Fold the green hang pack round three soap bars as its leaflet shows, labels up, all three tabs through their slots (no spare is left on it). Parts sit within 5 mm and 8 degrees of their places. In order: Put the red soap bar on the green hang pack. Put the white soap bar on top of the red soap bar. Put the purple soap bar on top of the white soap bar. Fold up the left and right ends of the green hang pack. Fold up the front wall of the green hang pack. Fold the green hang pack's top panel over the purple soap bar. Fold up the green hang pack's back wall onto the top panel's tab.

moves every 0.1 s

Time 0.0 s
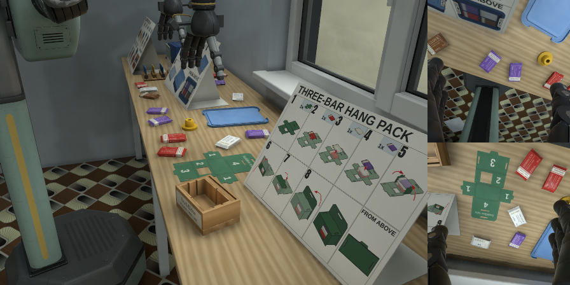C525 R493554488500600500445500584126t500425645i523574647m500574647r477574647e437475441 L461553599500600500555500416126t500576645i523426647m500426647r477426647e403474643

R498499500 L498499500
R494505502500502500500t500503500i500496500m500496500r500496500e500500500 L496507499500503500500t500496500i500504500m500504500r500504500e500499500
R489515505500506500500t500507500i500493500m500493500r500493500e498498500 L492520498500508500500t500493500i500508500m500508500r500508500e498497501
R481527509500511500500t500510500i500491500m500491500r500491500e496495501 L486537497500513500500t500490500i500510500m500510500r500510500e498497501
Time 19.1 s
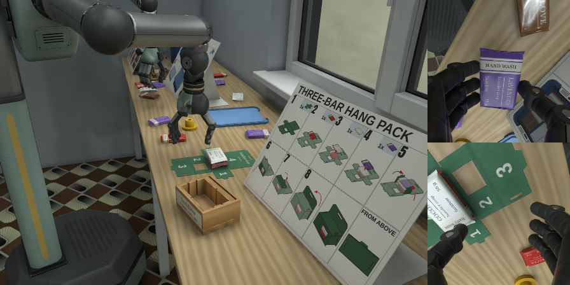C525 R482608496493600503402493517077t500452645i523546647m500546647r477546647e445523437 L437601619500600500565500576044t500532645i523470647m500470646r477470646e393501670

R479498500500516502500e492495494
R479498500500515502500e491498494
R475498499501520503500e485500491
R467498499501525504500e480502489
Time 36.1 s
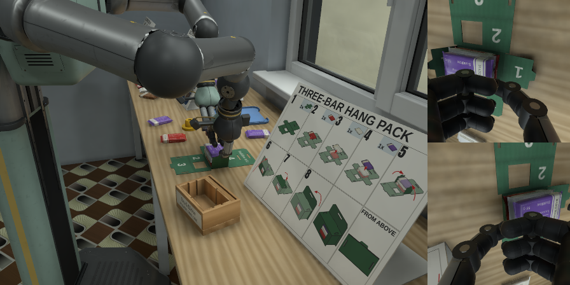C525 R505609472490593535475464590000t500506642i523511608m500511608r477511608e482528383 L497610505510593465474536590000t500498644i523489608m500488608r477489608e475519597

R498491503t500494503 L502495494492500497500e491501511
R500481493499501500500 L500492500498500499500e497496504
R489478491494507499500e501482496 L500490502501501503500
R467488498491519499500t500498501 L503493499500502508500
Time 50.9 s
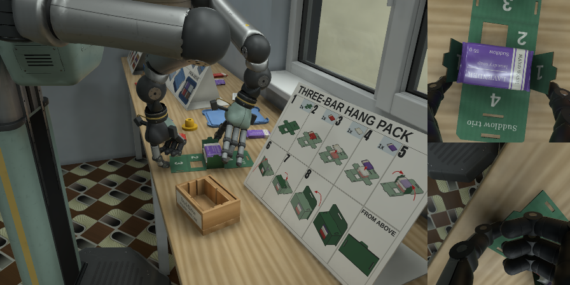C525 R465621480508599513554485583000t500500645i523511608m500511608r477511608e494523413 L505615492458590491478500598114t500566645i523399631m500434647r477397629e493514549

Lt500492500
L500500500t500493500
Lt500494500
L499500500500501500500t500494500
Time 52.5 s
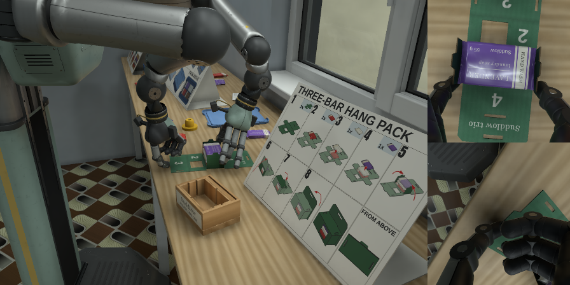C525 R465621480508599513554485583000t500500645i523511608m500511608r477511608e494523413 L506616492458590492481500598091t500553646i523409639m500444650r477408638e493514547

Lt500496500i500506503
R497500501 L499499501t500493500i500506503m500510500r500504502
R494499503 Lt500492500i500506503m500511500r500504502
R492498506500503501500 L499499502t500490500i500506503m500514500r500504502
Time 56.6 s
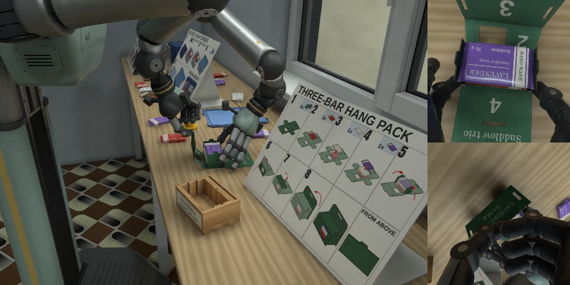C525 R482600487539589523531464588000t500502644i523511608m500511608r477511608e494501423 L506617492439578488481500598088t500551645i523423645m500445648r477423645e492519534

R512501503486478479500t500498501e493477557
R510503502486479479500t500498501e488480562 L499499501
R507504501488483482500e487489555
R505502501492488487500t500498501
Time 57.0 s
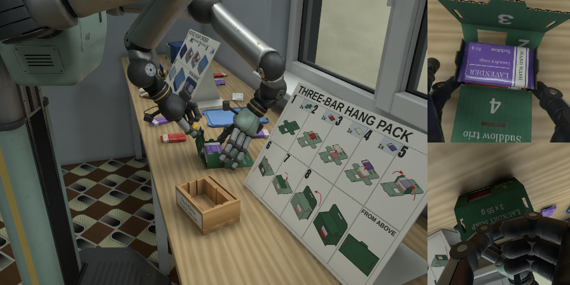C525 R487601489558579521493479598000t500501645i523511608m500511608r477511608e490493448 L506617492439578488481500598088t500551645i523423645m500445648r477423645e492520533

R503501500495492491500
hold
hold
hold
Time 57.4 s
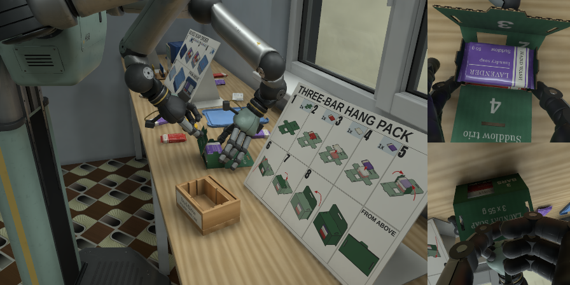C525 R488601489562575521485485598000t500500645i523511608m500511608r477511608e488493454 L506617492439578488481500598088t500551645i523423645m500445648r477423645e492520533

R498500500
hold
L498499500
L497499500
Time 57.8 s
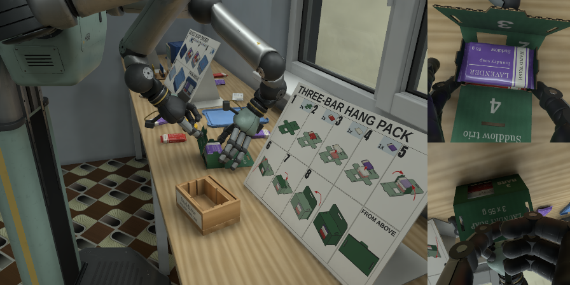C525 R488602489562575521485485598000t500500645i523511608m500511608r477511608e488494455 L506617492439578488481500598088t500551645i523423645m500445648r477423645e492520533

hold
hold
Lt500501499m500498500
Lt500503499m500497500
Lm500497500
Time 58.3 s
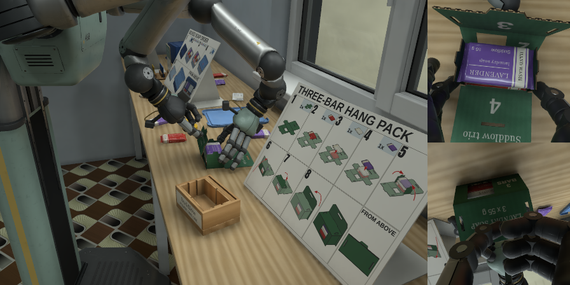C525 R488602489562575521485485598000t500500645i523511608m500511608r477511608e488494455 L506617492439578488481500598092t500552644i523423645m500442648r477423645e492520533

Lt500503499
Lt500499500m500501500
Lt500497500
Lm500502500
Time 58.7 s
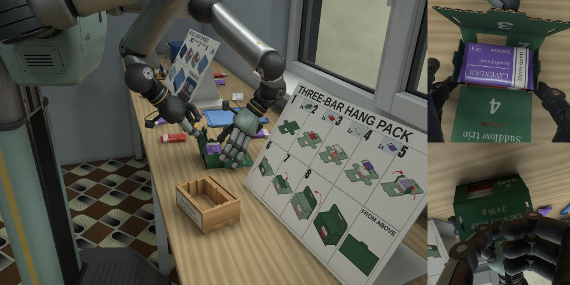C525 R488602489562575521485485598000t500500645i523511608m500511608r477511608e488494455 L506617492439578488481500598093t500553644i523423645m500442648r477423645e492520533

Lt500496500m500502500
Lt500496500m500503500
Lt500496500
Lt500496500
Lt500496500
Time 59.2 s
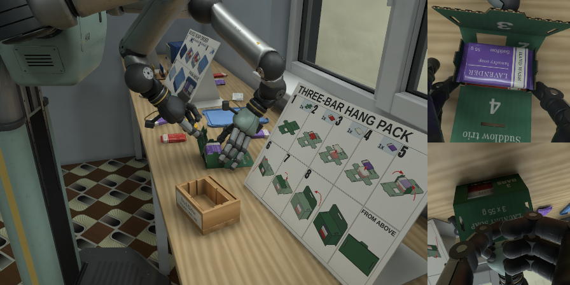C525 R488602489562575521485485598000t500500645i523511608m500511608r477511608e488494455 L506617492439578488481500598089t500550644i523423645m500443648r477423645e492520533

Lt500500501m500499499
Lt500503501m500498499
Rt500500501 Lt500505501
Lt500506500m500499499
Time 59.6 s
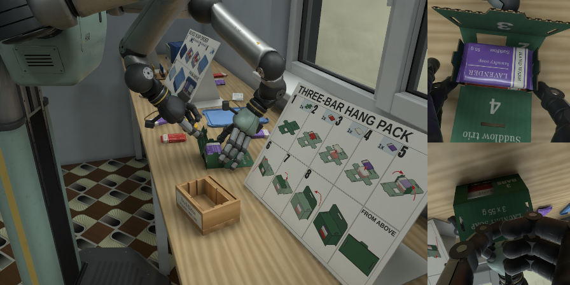C525 R488602489562575521485485598000t500500646i523511608m500511608r477511608e488494455 L506617492439578488481500598095t500554645i523423645m500441647r477423645e492520533

Lt500502500m500501500
Rt500500499
Lt500499500
Lm500503500
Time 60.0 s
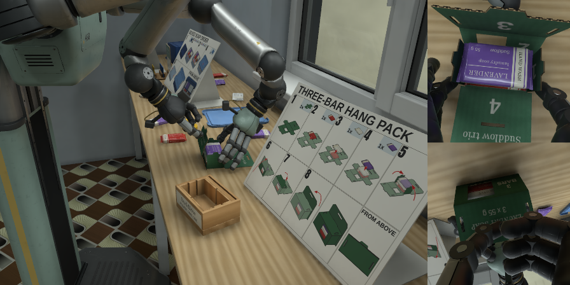C525 R488602489562575521485485598000t500500645i523511608m500511608r477511608e488494455 L506617492439578488481500598096t500555645i523423645m500441647r477423645e492520533

hold
Lm500504501
hold
hold
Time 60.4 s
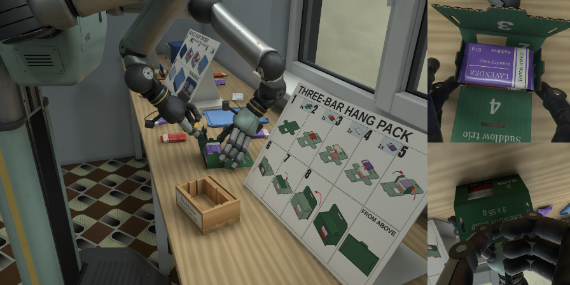C525 R488602489562575521485485598000t500500645i523511608m500511608r477511608e488494455 L506617492439578488481500598094t500555645i523423645m500444647r477423645e492520533

R500499500 Lm500501500
R507500501 Lm500499500
R514502502t500500501 Lm500498499
R518505502 L499499500m500498499
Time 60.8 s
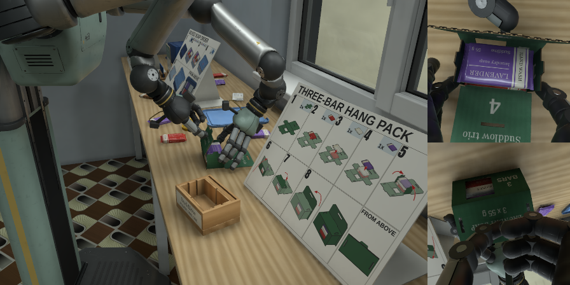C525 R492602489562575521485485598000t500500645i523511608m500511608r477511608e490494450 L506617492439578488481500598095t500555645i523423645m500442647r477423645e492520533

R518506502 Lt500499500
R513507502 Lm500501500
R507507501 L499499500
R504507501 L500499501t500500499
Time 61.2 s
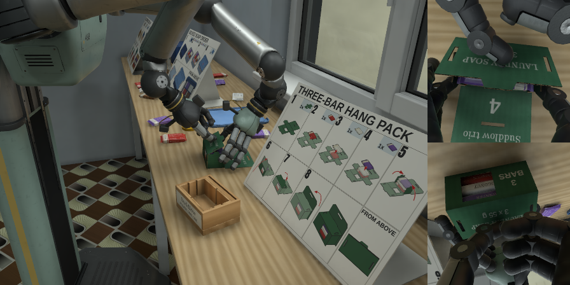C525 R498606490562576521485485598000t500501645i523511608m500511608r477511608e492496443 L506617492439578488481500598095t500555644i523423645m500442646r477423645e492519533

R503506501e504511491 L500499501t500501499
Rt500499500 L500499500t500500499
Lt500498500m500502501
Lt500497500m500501500
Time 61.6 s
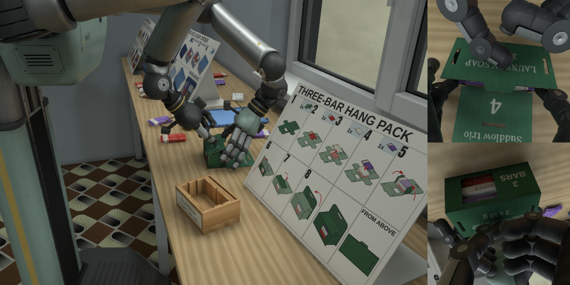C525 R499607490562576521485484598000t500501644i523511608m500511608r477511608e493498441 L507617492439578488481500598094t500555644i523423645m500443647r477423645e492520532

Rt500498501 Lt500495500
Lt500495501
R498502500t500497501 Lt500494501
R499503500 Lt500494501m500500501
R499504500t500497502 Lm500501501
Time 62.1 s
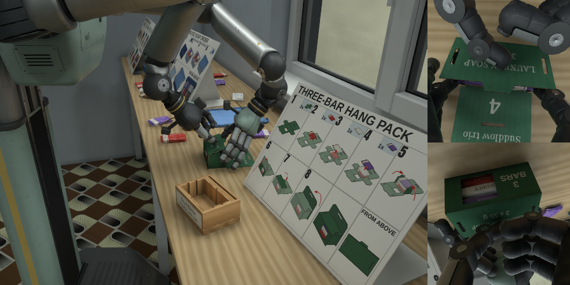C525 R499607490562575521485484598000t500502644i523511608m500511608r477511608e493499441 L507617493439578488481500598093t500552644i523423645m500442647r477423645e492520532

hold
R498504501499500500500t500496503 Lt500497500m500503501
Rt500495503 Lt500498500m500503500
Lt500499500m500502500
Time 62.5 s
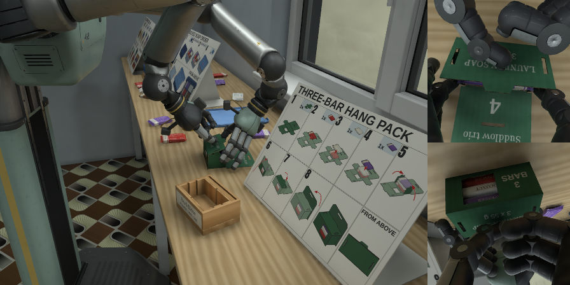C525 R499607490563575521485485598000t500502643i523511608m500511608r477511608e493499441 L507617492439578488481500598093t500553644i523423645m500443647r477423645e492520532

Rt500494504 Lm500500499
Lt500500499
Rt500493504
Rt500493505
R499502501t500492505 Lt500498500
R499499501 L499499501t500496500
R499498501t500492504 Lt500494501
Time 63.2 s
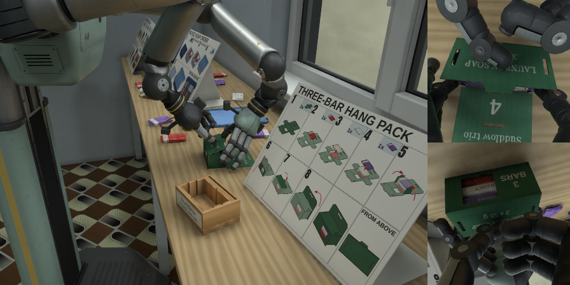C525 R499607490562575521485485598000t500501645i523511608m500511608r477511608e493498441 L507617493439578488481500598094t500554643i523423645m500442646r477423645e492520532

R499498500t500492504 Lt500494501
Rt500493503 Lm500501501
Lt500497501
Rt500495502 Lt500499501
Lt500501501m500504501
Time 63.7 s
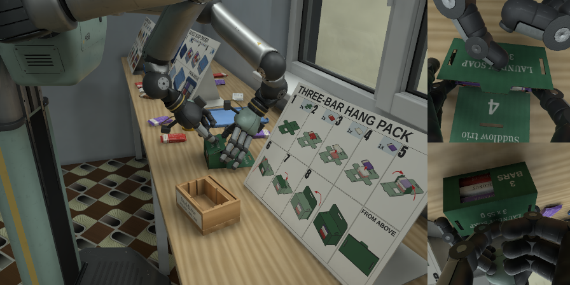C525 R499606490562575521485485598000t500498647i523511608m500511608r477511608e493498441 L507617493439578488481500598093t500552645i523423645m500441647r477423645e492519532

Rt500497501 Lt500502500m500505501
R499499500 Lt500503499
R498498500t500498501
R497497500t500498500 Lt500501500m500501500
R497496500t500499500
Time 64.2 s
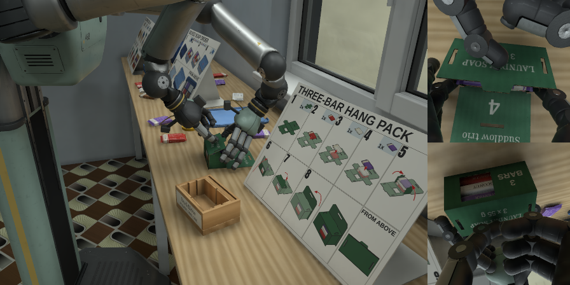C525 R499606490562575521485485598000t500497647i523511608m500511608r477511608e493498441 L507617492439578488481500598094t500554644i523423645m500442647r477423645e492519532

R498496500t500500499 Lm500500499
Rt500501499 Lm500500499
Rt500502499
Rt500502499 Lm500501500
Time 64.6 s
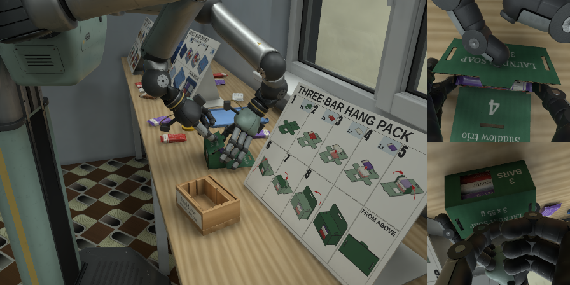C525 R498605490562576521485485598000t500498646i523511608m500511608r477511608e493497441 L507617493439578488481500598095t500554644i523423645m500442646r477423645e492519532

Rt500502499 Lm500501501
Rt500502500
Rt500502500 Lm500502501
Rt500502500
Lm500502501
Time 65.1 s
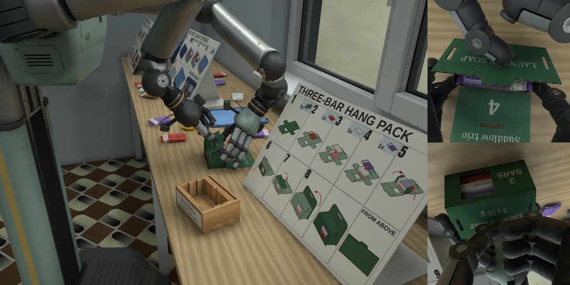C525 R499605490562576521485485598000t500500645i523511608m500511608r477511608e493497441 L507617493439578488481500598094t500554644i523423645m500442647r477423645e492519532

R499501500 Lm500503501
R500502500
R500503500 Lm500502500
R500504501 Lm500500499
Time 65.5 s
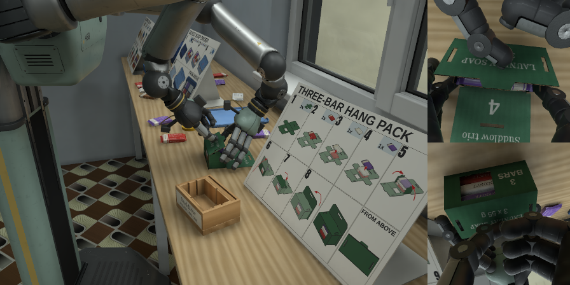C525 R499606490562575521485485598000t500501645i523511608m500511608r477511608e493498441 L507617493439578488481500598094t500554644i523423645m500443647r477423645e492519532

R500504501 Lm500499499
R499503500t500499500 L498499500t500500499
hold
R499500500 Lt500499500m500501500
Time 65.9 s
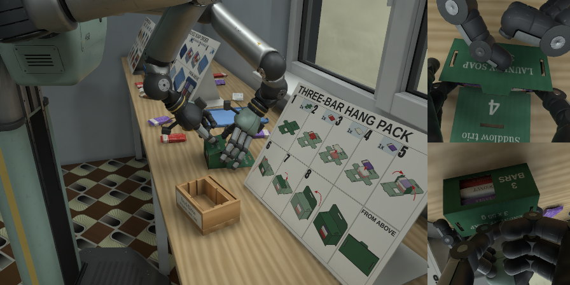C525 R499607490562576521485485598000t500501645i523511608m500511608r477511608e493499441 L507617493439578488481500598095t500554644i523423645m500441646r477423645e492519532

hold
Rt500498501
R499500500 Lm500502501
R499502500 Lt500498500
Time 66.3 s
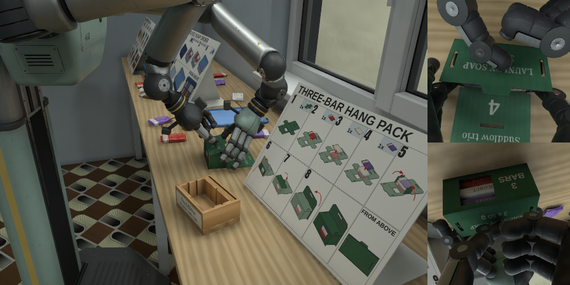C525 R499607490562576521485485598000t500501645i523511608m500511608r477511608e493499441 L507617492439578488481500598094t500554644i523423645m500442647r477423645e492519532

R499504500t500498501
R499504500 Lm500502501
R499503500
R498502500t500498501 Lm500502500
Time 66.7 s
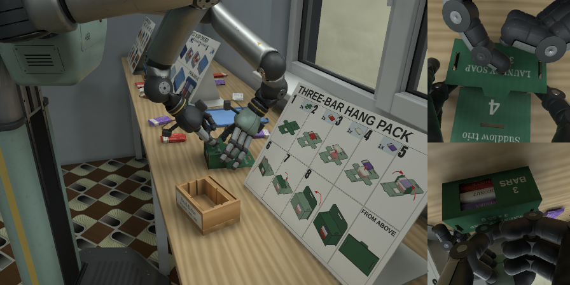C525 R499609490562575521485485598000t500501645i523511608m500511608r477511608e493501441 L507617492439578488481500598093t500553644i523423645m500442647r477423645e492519532

Rt500497501 Lm500501499
Lt500500499m500499499
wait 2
R498502500 L500499500t500500501m500501500
Rt500497502 L502497501500500498500
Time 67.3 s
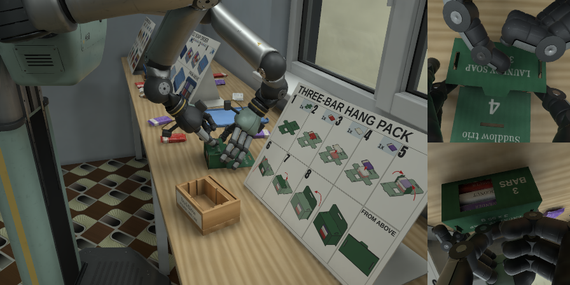C525 R499609491562575521485485598000t500500644i523511608m500511608r477511608e493501441 L507617492439578488481500598094t500553644i523423645m500442646r477423645e492520532

R498502499 L509490501502501492500t500501501m500499500
R498502500 L517483502502503486500
R498503500 L522482502500508482500t500506501i500492496m500495501r500492496
L523484503498514482500t500512501i500484491m500493500r500486492
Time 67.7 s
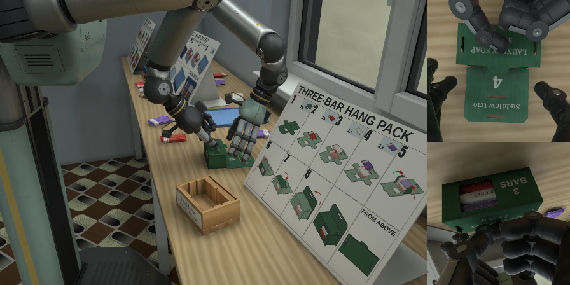C525 R499610490563575521485485598000t500501644i523511608m500511608r477511608e493501441 L515611493456590493490503599101t500557645i523418643m500438647r477419643e493512538

L520488503495522483500m500494500r500486492
L518492502492528484500t500508500i500488492r500487492
L518494503491531485500i500491494r500490493
L519494504491531486500i500493495r500491494
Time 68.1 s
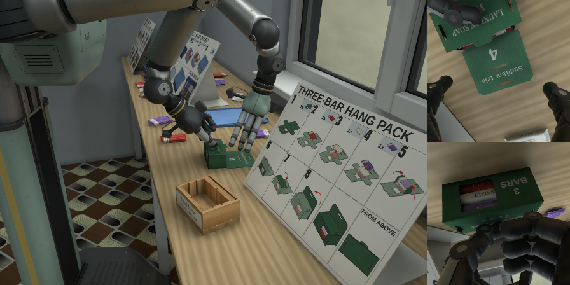C525 R500610490563575521485485598000t500501644i523511608m500511608r477511608e493501441 L525608495476597496533512594115t500567645i523402633m500434647r477403634e493503542

Rt500495503 L518494504491530486500t500501500i500494496r500494495
L516495504492528487500i500496497r500496497e497483514
L512496503494521490500r500498498e498490510
L508496502496513493500i500499499r500499499e499497509
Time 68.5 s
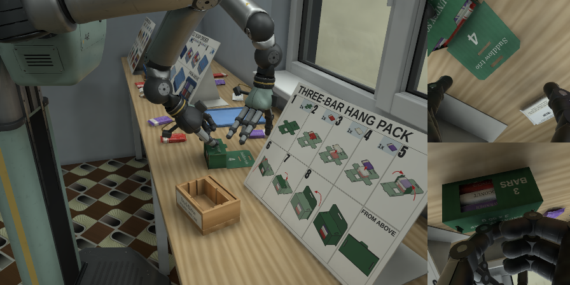C525 R499610490563575521485485598000t500501644i523511608m500511608r477511608e493501441 L531606496490599492566512574116t500567645i523397629m500434647r477398630e492496548

Rt500495503 L504498501498507497500e500501505
R498502500 L501499500499502499500
Li500498498
hold
Lt500499501i500498498m500501500r500498498
